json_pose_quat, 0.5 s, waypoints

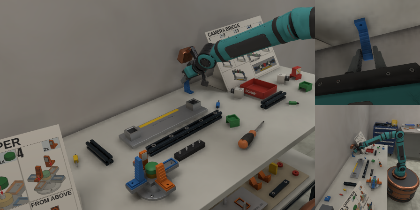R 887 130 62, 72 0 -69, 0 100 0, 28. Camera -116 944 620, 75 -47 -47, -57 -81 -9
{"arm": {"position": [0.887, 0.130, 0.062], "rotation": [0.391, 0.000, 0.920, 0.000], "gripper": 0.028}}

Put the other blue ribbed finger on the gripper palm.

{"arm": {"position": [0.887, 0.130, 0.074], "rotation": [0.390, -0.003, 0.921, 0.001], "gripper": 0.000}}
